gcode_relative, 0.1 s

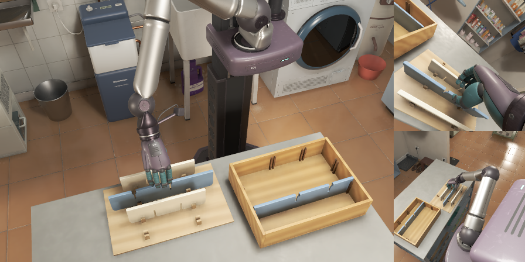R 390 -439 129, 0 0 -100, 100 -2 0, 27, tips 15 26 124, 21 68 125, 4 67 125, -13 68 122, -27 70 109. Base. Camera 1086 -565 1106, -63 22 -74, 35 94 -3

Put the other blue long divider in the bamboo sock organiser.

G4 P0
